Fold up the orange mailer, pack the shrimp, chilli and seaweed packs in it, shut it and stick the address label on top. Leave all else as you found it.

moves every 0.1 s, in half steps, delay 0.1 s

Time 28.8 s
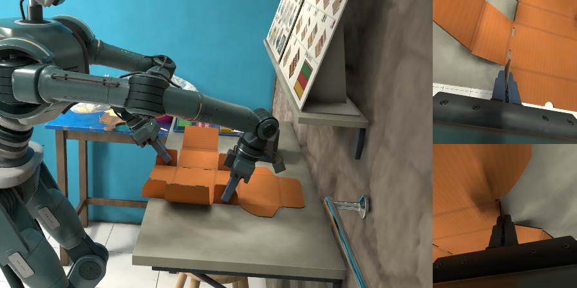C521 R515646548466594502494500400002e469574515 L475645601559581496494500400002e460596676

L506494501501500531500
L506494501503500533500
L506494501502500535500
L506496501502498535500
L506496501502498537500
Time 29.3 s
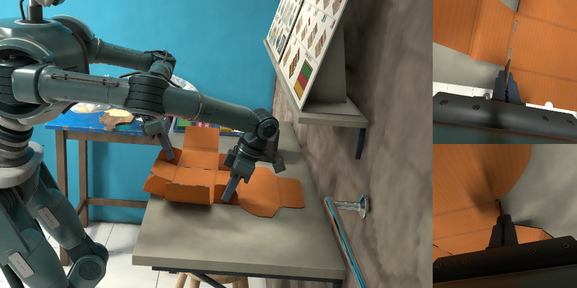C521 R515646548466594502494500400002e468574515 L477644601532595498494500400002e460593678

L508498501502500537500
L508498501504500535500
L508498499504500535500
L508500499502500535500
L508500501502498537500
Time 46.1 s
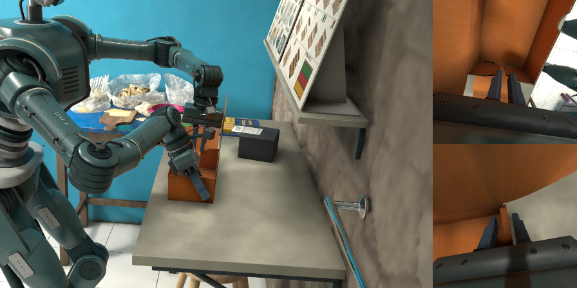C521 R504645548553584489497488401028e446604484 L495637600491600500400491504013e466580667

R502494500
hold
hold
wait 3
R502504498
hold
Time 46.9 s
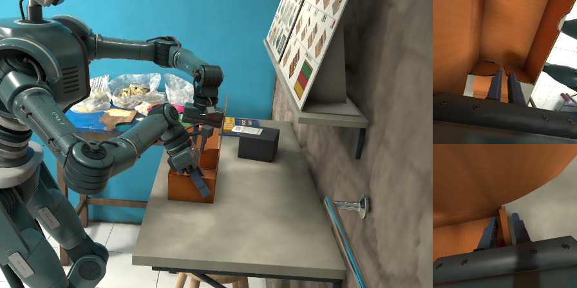C521 R504643548554583492496493400028e445604483 L495637600491600500400491504013e466580667

hold
hold
R500502502506500501493 L499498504500500498503
R500502502512500500500 L501478506501498496511
R502500502510498500493 L502448514500494488500
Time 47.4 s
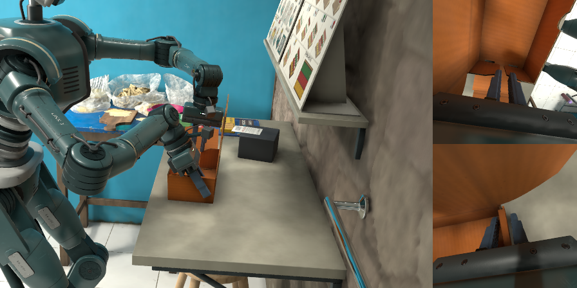C521 R504644549554584496496498400017e444604482 L495633601494600500400494503024e465579668

R502500502506498499500 L502426525497488479506
R500500500502500500494 L502432537492476476500
L505450545487466480500
R500500500500500500497 L508470550480456489500
L512488553474448496500
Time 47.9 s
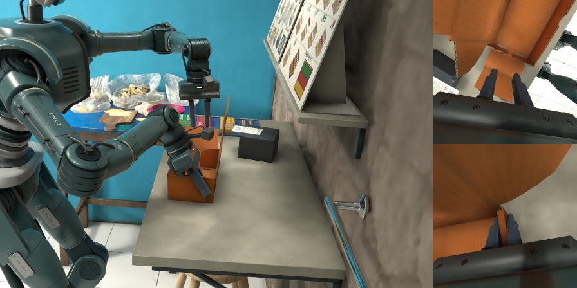C521 R504644549554584498497500400010e443604481 L496620610511599491403509477030e459572684

R500502500500500500497 L513496557472446499500
L513498557469446501500
L514500553469446503500
R500500500500500500497 L514506549470446507500
L514514539469446513500
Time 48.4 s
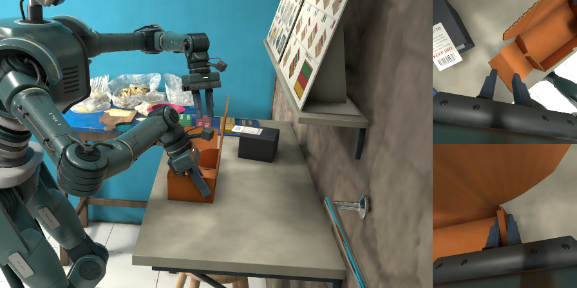C521 R504644549554584498497500400009e442604481 L500619625519594472427494432030e447578702

L515524531469448517500
L516532525470450522500
L517532523470452524500
L517532521470452525500e474518520
L517536519468454525500
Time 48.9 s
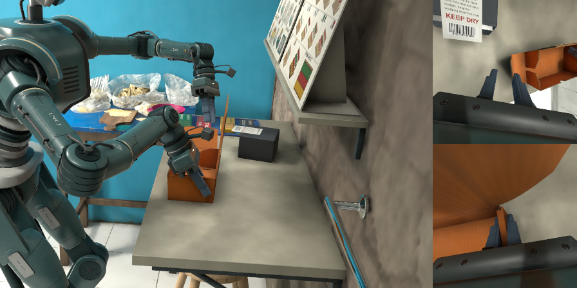C521 R504644549554584499497500400009e442604481 L504627632518587454471460413030e439584709

L515542508470462522500
L511546498473472516500
L506542489478484511500
L502532486485494506500
L500518490
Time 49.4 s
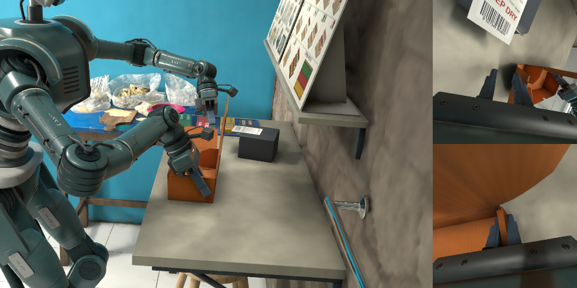C521 R504644549554584499497500400009e442604481 L506638631518578439497439421030e436592710

L501506496
hold
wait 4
R498500502
hold
hold
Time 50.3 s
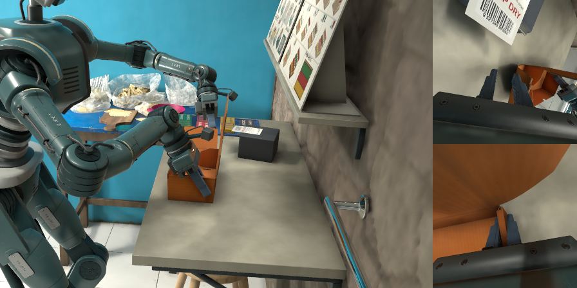C521 R504644549554584499497500400009e443604481 L506638630518577439497439421030e436592709

R500500500
hold
L500502490492498499511
L499504469481496495500
L499504455475492492519
L498500449475488490500
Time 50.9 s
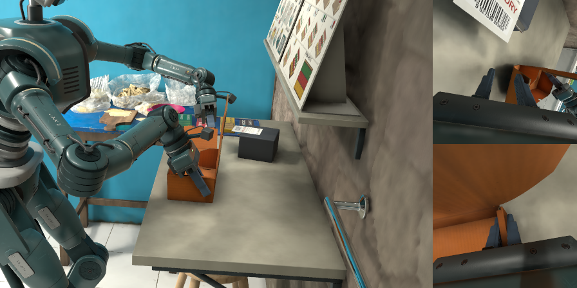C521 R504644549554584498497500400009e443604481 L506639625523569431497430429047e435595709

L498496447480486487507
L498494447486484486500
L498490447490484486500
L496484449494484487500
L496480451498484488500
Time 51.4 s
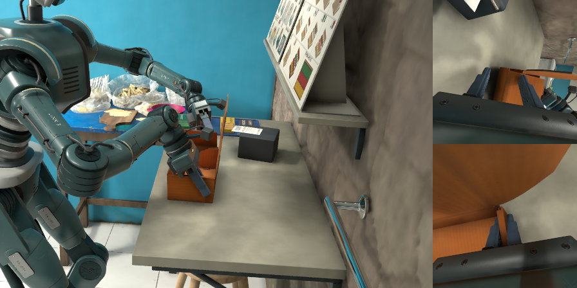C521 R504644549554584498497500400009e442604481 L506636611541556428497422438054e435598708

L498478451500486490500
L498484451506488491489e525518472
L498492451516490490500e533520461
L501504458524490490500e538516455
L502516474530494493507e537506457
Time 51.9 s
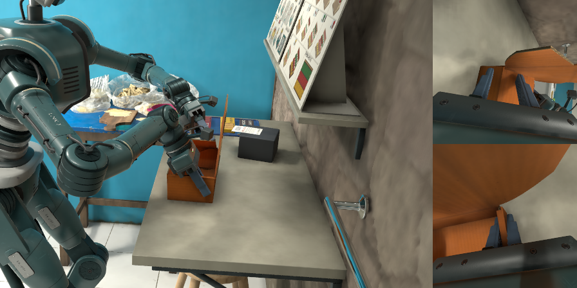C521 R504644549554584498497500400009e442604481 L505633598554557439497429430043e443603700

L500520486535498496510
L500526490537500498500
L500528490536500500508
L500528490536500502500
L499526494536502502503
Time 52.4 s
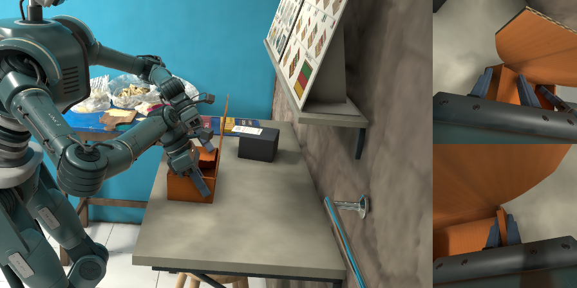C521 R504644549554584498497500400009e443604481 L505638595558572462496455411053e452600689

L500520500536502502500
L500520500536502504494
L500520500536502504500e530476452
R500500500500500500500 L500520502536502506490
L501520506534500505500
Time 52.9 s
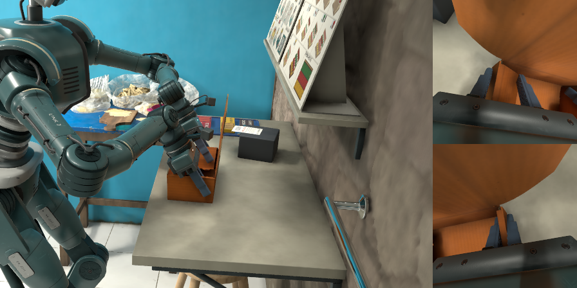C521 R504644549554584498496500400009e443604481 L505642596555583490496491400038e460595677

L501516508524500504490
L500512512512502502490
L500506512508502501490
L500502514512500502500
L502498514520500501490
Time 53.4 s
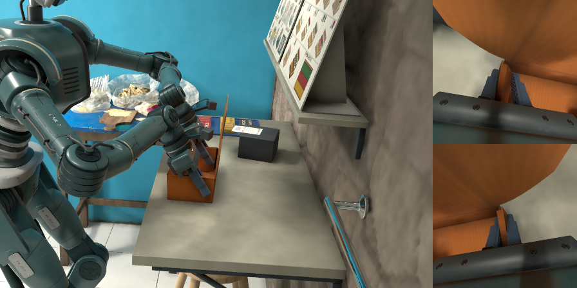C521 R504644549554584499497500400009e443604481 L505643598555584499495502400026e462593673

L501498518528500501490
L501504520528498501490
R501498496 L503508519
L504508515516496503490
hold
